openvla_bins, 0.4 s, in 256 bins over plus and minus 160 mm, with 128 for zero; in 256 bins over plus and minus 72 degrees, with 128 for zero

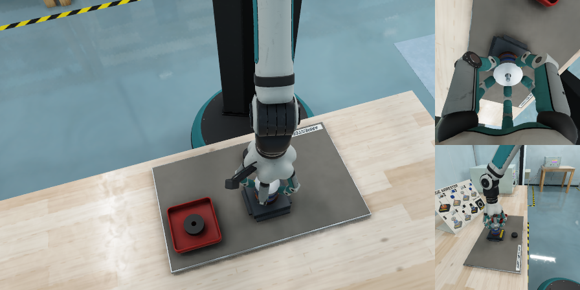R 113 82 807, 8 53 84, 27 -83 49, 54, tips 0 -36 146, 34 -11 147, 22 29 147, -19 28 147, -32 -10 147. Camera 833, -8 -53 -84

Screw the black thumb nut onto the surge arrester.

125 111 111 128 128 128 105 128 126 128 130 128 128 129 130 128 126 130 128 124 126 128
